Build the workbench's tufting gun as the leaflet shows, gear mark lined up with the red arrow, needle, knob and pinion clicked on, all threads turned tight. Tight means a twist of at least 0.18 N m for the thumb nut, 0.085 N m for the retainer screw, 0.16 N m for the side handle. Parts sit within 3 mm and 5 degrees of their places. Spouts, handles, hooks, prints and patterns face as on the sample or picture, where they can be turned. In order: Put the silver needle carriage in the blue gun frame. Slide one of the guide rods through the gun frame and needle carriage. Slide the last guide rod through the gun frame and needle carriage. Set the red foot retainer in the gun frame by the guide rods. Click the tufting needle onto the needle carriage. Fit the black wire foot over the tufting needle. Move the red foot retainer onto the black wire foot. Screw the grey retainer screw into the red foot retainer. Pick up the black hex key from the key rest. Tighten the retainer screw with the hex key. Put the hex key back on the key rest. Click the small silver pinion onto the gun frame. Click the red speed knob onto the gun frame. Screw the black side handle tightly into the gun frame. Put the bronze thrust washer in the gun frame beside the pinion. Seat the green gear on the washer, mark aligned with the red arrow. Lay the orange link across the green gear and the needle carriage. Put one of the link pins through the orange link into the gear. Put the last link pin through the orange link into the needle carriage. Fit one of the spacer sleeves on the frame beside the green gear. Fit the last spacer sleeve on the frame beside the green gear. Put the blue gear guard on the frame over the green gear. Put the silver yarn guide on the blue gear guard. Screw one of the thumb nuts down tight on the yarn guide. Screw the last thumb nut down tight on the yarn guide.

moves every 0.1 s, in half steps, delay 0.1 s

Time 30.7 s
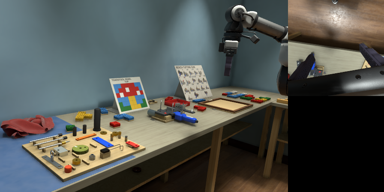C512 R587524493499600500465500406110e673495488

hold
B503499497
B512496488
B524492476
B536488464
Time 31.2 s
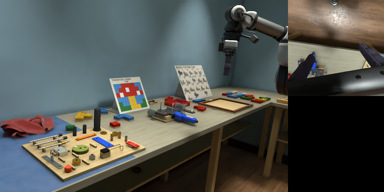C512 R587524496499600501463500407110e673495489

B546484454
B555481446
B560479440
B564477436
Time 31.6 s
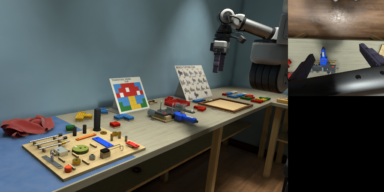C512 R585524520499600501451500413110e669495500

B564476434
B563477436
B558479440
B552481447
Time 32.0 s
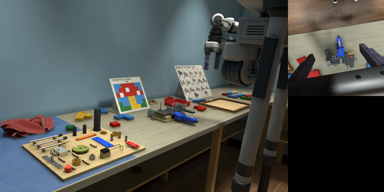C512 R587524553500600500436500423110e667495518

B544484456
B534488466
B522493477
B510497489
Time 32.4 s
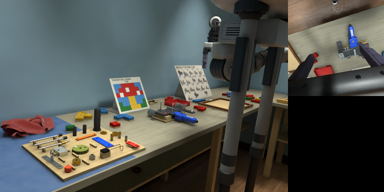C512 R592524574500600500427500431110e667495531

hold
hold
hold
hold
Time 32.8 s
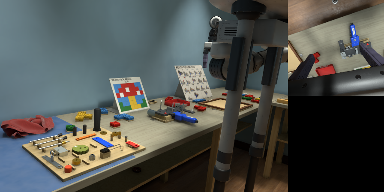C512 R593524575500600501427500432110e668495532

hold
hold
R479504495500504500460
R453510492500508500460
R423516487500514500460
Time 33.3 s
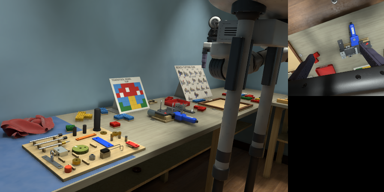C512 R591525575500600501426500433110e667494533

R403520483500518500500e453452555
R390522480500520500460
R386522479500522500467
R384522479500522502500e419478589
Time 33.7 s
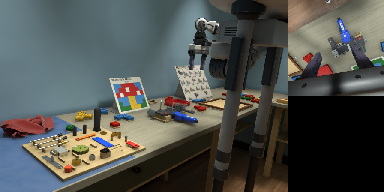C512 R571529571500600500418501443066e658485544

R384522477500522502500e410506601
R385524475500522502500e401510597
R386524471502522500500e391506587
R389524466502522500500e387504576
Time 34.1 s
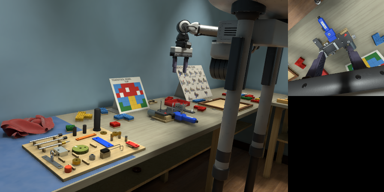C512 R547534567500600500410500457054e640483563

R390524462500522502500e383514569
R392524458500524502500e379514558
R393524454500524502500e376506543
R394524450500524500500e373516538
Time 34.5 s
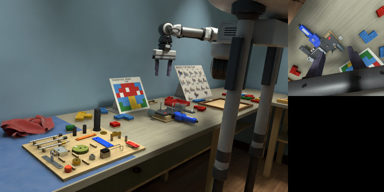C512 R525539559500600500404501472054e616484578

R397524447500524500500e374512526
R400526441500524502500e375502510
R403524438502524502500e378510504
R406524433502524502500e377524500
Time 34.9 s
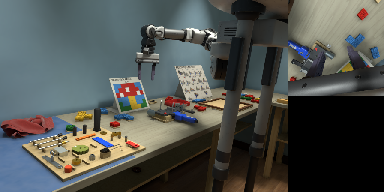C512 R503544548501600500401501489054e589486583

R407526431500526502500e379520490
R412526426500526502500
R415526420500524500500
R420526417500524500500
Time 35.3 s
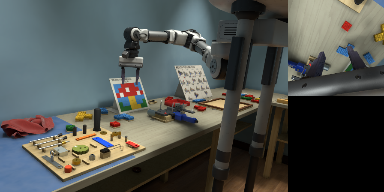C512 R485549533500600500400500506054e564489582

R422524416500524502500
R425524412500524502500
R430524407500524502500
R433526404500524502500
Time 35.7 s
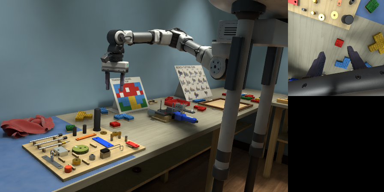C512 R469554515501600500403501523054e542489572

R437524402500524502500
R442524401500522500500
R444522398500522500500
R449524395500522502500
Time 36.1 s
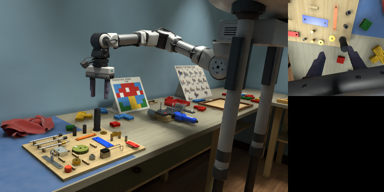C512 R456560495501600500408501539054e524491558

R453522394500522502500
R458522391500522502500
R458522391500522500500
R461524389500522502500
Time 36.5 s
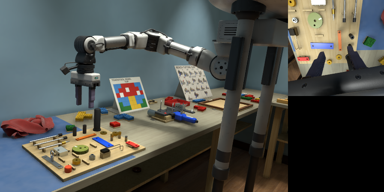C512 R446564473500600500415500553054e510495541

R462524392500520502500
R463522398500518502500
R467524407500518500500
R476534431500514500500
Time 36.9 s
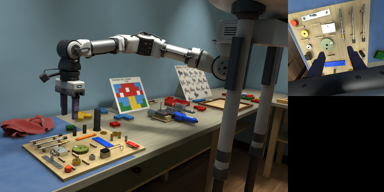C512 R438569451500600500424500565054e501500520

R483542455500508502500
R490540481500504502500
R497530493
R500516500
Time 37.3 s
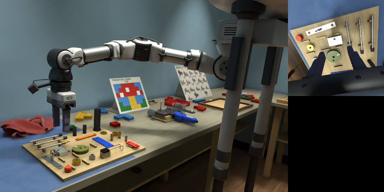C512 R435577443500600501428500569054e498505508

hold
hold
hold
R500518498500500500503
R501538496
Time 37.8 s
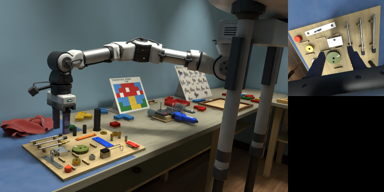C512 R436578443500600500428500569054e498506508

R499562496
R499570496
R501564496
R500550498
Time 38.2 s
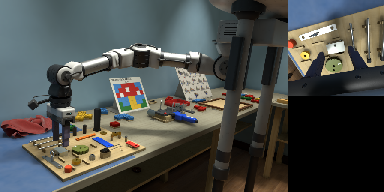C512 R436591442500600500427500569057e497512507

R500536500
R500524500
hold
R500504500
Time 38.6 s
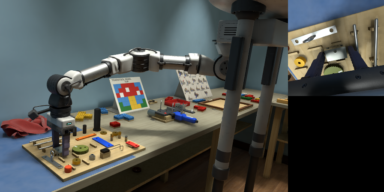C512 R436597442500600500427500569057e497517506

hold
R500500500500500500460
R500500500500500500460
R500500500500500500460
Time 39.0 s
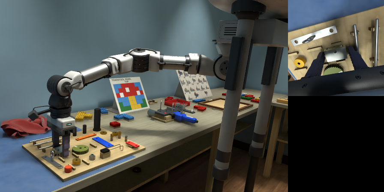C512 R436597442500600500428500569057e497517505

R500500500500500500460
R500500500500500500490
R500500500500500500490
R500500500500500500490
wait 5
R500478500
R502454502
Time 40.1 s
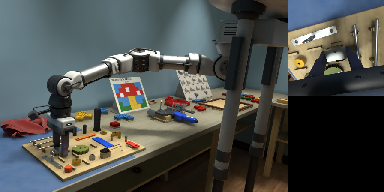C512 R436597442500600500427500569047e497517505

R507426508
R514416519
R528426539
R545448559
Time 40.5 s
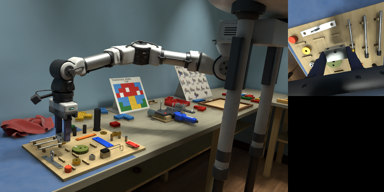C512 R438583445500600500428500569047e497509510

R559472578
R569484589
R571492595
R573494596
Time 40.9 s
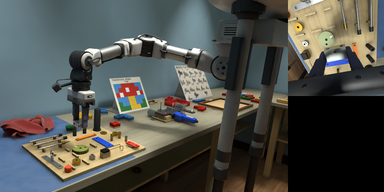C512 R450577460499600500428499569047e503501529

R573496596
R573496596
R571494595
R571494595500498498500
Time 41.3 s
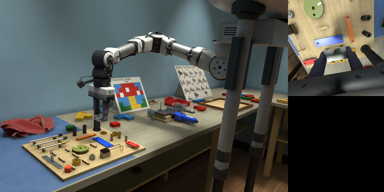C512 R465576480499600500428500569047e515496549

R573494596
R574494594
R572492593
R571492595
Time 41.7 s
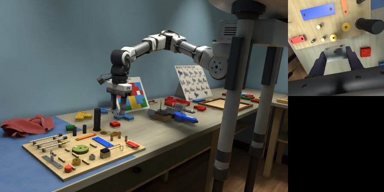C512 R480574499500600500427500568047e532492566

R571494595
R572494593
R572494593e618516552
R571494595e625526548
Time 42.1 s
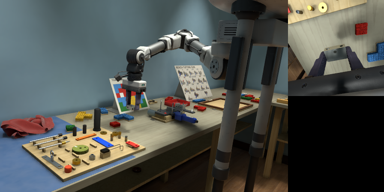C512 R494573518500600500427500568047e554489578

R571494595
R572492593
R572492591
R572492593
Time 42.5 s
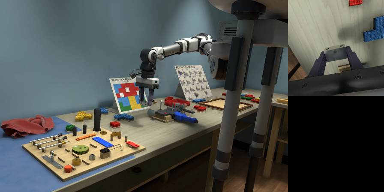C512 R509571537500600500427500568047e580492585

R571492595
R572492593
R572494593
R570494593
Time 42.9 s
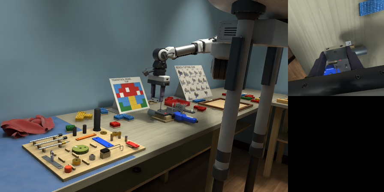C512 R524570556500600500427500568047e606492583

R570492593500498500500
R570492593
R572492593
R570492593
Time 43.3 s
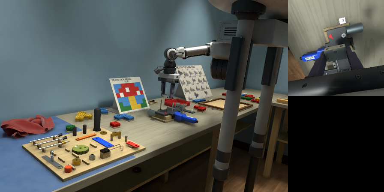C512 R539568576500600500426500568047e627493576

R565494586
R557500576
R541516556
R527532537
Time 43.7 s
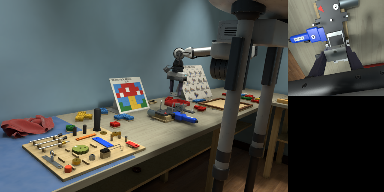C512 R552568592500600500426500568047e638495570

R513534517
R505526507
R500514500
hold
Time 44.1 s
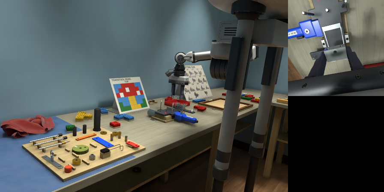C512 R555574596500600500426500568047e640498569

hold
hold
R500518500
R500536498
R501550496
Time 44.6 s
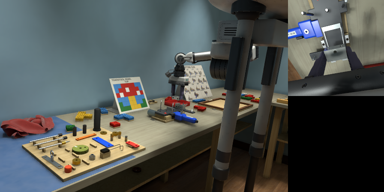C512 R555575596500600500426500568047e640499570

R499552496
R498544498
R500532500
R500520500
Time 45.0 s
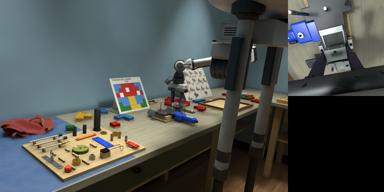C512 R554585595500600500426500568047e639504571

R500516498
R500508500
hold
hold
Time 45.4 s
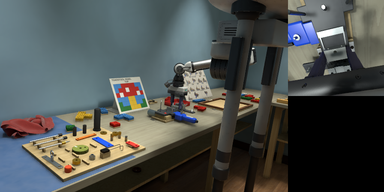C512 R554589595500600500426500567047e639506572

hold
R500500500500500500510
R500500500500500500509
hold
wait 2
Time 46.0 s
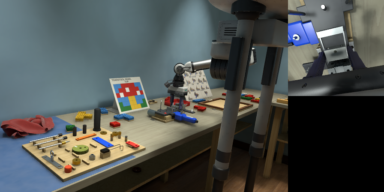C512 R554589595500600500426500567057e639506572

hold
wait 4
R500478500
R498456498
R493432492
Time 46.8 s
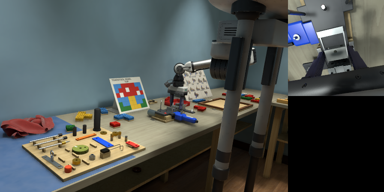C512 R554587595500600500426500568056e639505572

R485424484500500500470
R466432466
R450454448
R433478430
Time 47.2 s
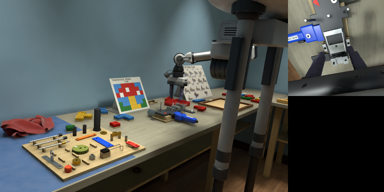C512 R551573592500600500426500568056e638497571

R425494422
R420500417
R418500417
R418500417
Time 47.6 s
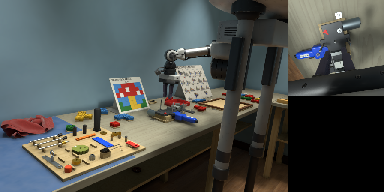C512 R536570576500600500426500568026e625494577

R418502417e399502533
R418502417e394504528
R418500417
R420500417
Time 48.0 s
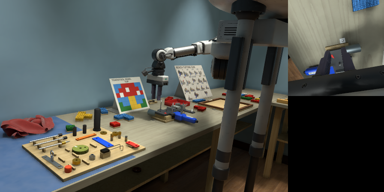C512 R519571559500600500426500568026e605494584

R420500417
R420500415
R418500417
R418500417
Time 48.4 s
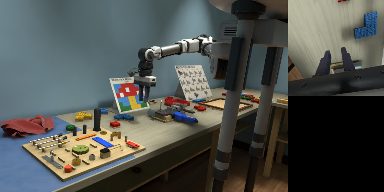C512 R503571542500600500426500568026e580493586

R418500417
R418500415
R420500415
R420500417
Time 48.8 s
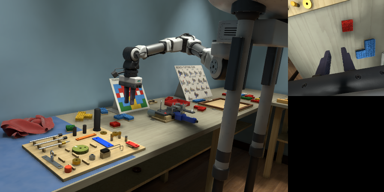C512 R486571525500600500426500568026e555494580

R418500417
R418500417
R418500417
R420500417
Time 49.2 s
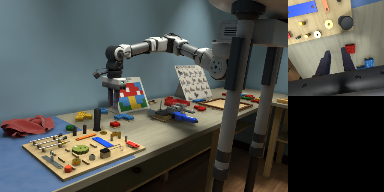C512 R469571508501600500426500568026e534496569

R420500417
R418500417
R418500417
R420500415
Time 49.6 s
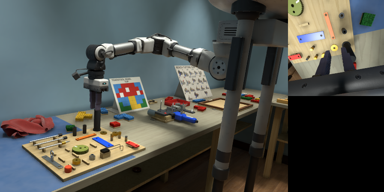C512 R452571491501600500426500568026e517499553

R421504419
R431518430
R444538445
R464554466
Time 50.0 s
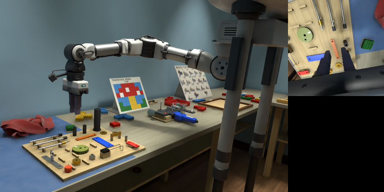C512 R436572475501600500426500568026e505503533

R480560481
R491548494
R497532497
R500514502
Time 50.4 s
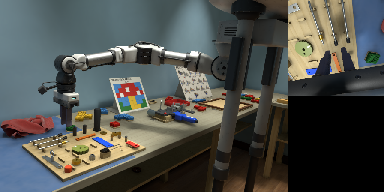C512 R431583469500600500426500568026e501510526

hold
R500500502
hold
R500504500
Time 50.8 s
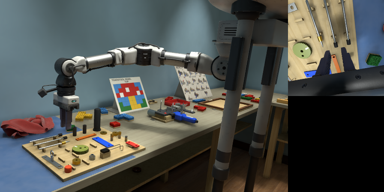C512 R431585470500600500426500568026e501511526

R500518500
R500536500
R502546502
R502544500
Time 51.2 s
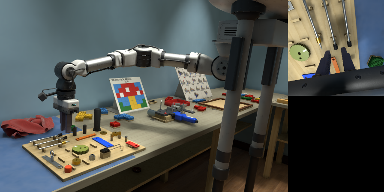C512 R431590470500600500426500568026e501513526

R500534500
R498524500
hold
R500504500
